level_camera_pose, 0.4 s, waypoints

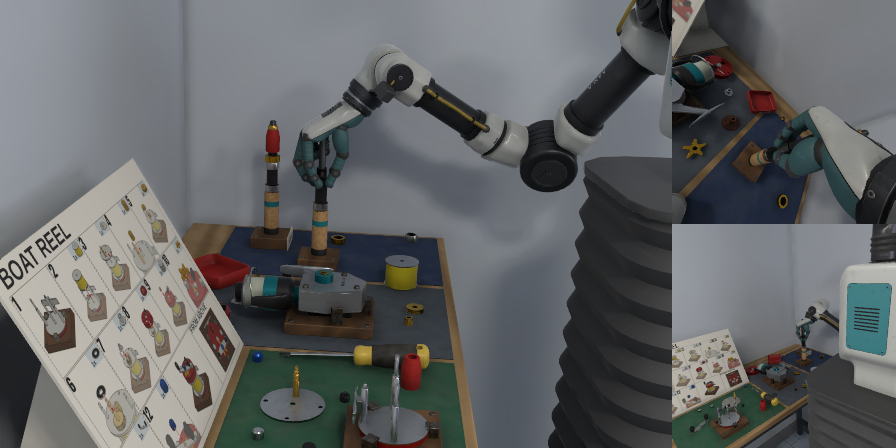R -9 374 1402, 0 100 0, -99 -1 -11, 7, tips 16 35 124, 23 53 124, 6 61 124, -10 42 56, -22 42 51. Base. Camera 1334, 1 31 95, 100 -4 0
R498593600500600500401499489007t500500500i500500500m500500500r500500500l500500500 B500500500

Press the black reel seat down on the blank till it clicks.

R498592601499600500401499490000t501519493i498492497m499491496
